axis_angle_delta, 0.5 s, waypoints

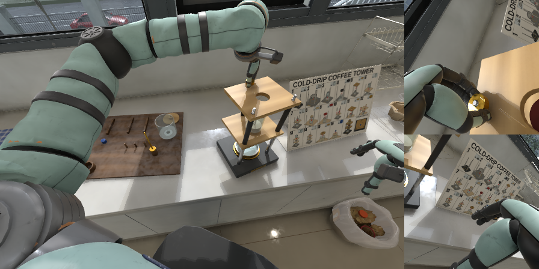R 397 -226 1054, 0 0 -100, 100 0 0, 81, tips 13 -10 103, 18 89 104, 3 90 105. L 595 70 1100, 0 0 -100, -100 8 0, 19, tips 17 -24 104, 20 -57 104, 5 -53 105. Base. Head 22 45. Camera 121 31 1383, 58 27 -77, 37 -93 -4

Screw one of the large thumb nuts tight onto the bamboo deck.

right position: 0.1 0.0 0.0; rotation: 0.07 1.00 0.01 0.1; thumb: 0.0 0.0 0.0
left position: 0.0 -0.1 -0.6; rotation: 0.00 0.01 -1.00 8.6; gripper: 0.4; thumb: -0.5 -2.8 -1.2; index: -0.1 1.2 -0.3; middle: 0.0 1.5 -0.7
base: 0.0 0.0 0.0
